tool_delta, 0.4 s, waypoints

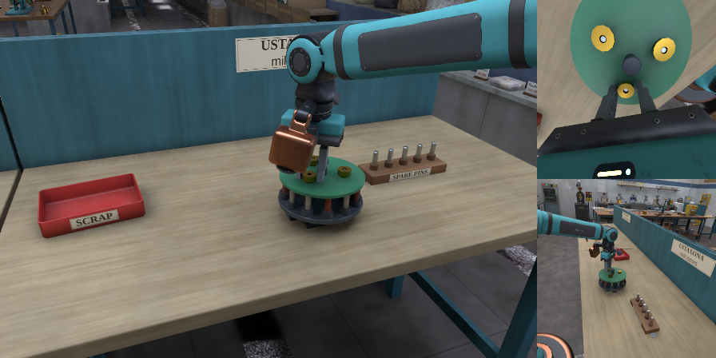R 83 381 720, 0 100 0, 95 0 -32, 33. Base. Camera 1294, 0 48 88, 100 0 0

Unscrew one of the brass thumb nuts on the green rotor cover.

R500500500500500624500 B500500500
